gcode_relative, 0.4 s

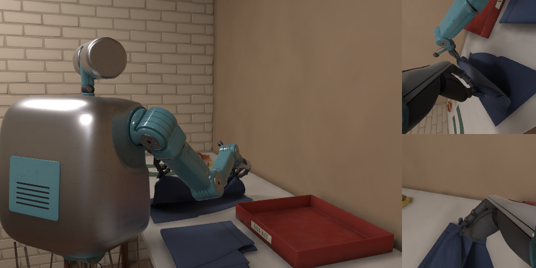R 715 -272 118, 49 45 -74, 67 -74 0, 0, tips 15 29 124, 21 44 123, 4 44 124. L 398 -56 184, 36 33 -87, -68 74 0, 0, tips 19 -45 123, 22 -59 124, 3 -44 124. Base. Camera -742 -729 520, 91 40 -14, 40 -91 1

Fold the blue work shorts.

T1 G91 G1 X-10.4 Y-10.1 Z-22.5 A1.9 B-2.3 C0.0 S0.0
T2 G91 G1 X-18.7 Y-17.0 Z-42.4 A3.0 B-3.1 C0.0 S0.0
